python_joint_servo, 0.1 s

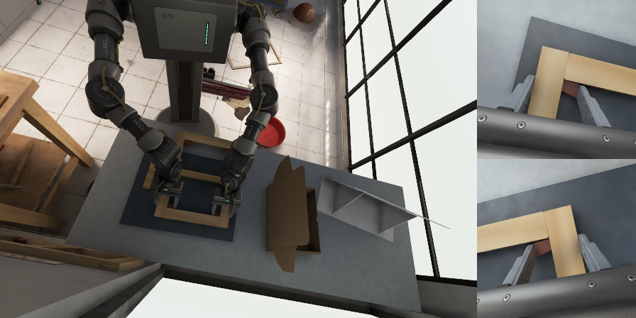R joints 85 3 -104 56 -65 -23 -23, 713 -105 878, 45 -12 -88, -26 -97 0, 65. L joints 86 4 -114 43 -45 1 -59, 775 121 878, 46 -11 -88, -25 -97 0, 65. Torso joints 751. Base. Camera 907 -31 1803, -36 25 -90, 13 97 21
right.servo_j([1.478, 0.050, -1.807, 0.970, -1.137, -0.396, -0.402])
right.gripper.move(0.065)
left.servo_j([1.505, 0.076, -1.995, 0.749, -0.792, 0.014, -1.028])
left.gripper.move(0.065)
torso.move(0.751)
base.move(0.000, 0.000, 0.000)

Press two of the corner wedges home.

right.servo_j([1.477, 0.050, -1.806, 0.964, -1.128, -0.391, -0.408])
right.gripper.move(0.025)
left.servo_j([1.507, 0.082, -1.990, 0.769, -0.795, 0.001, -1.018])
left.gripper.move(0.025)
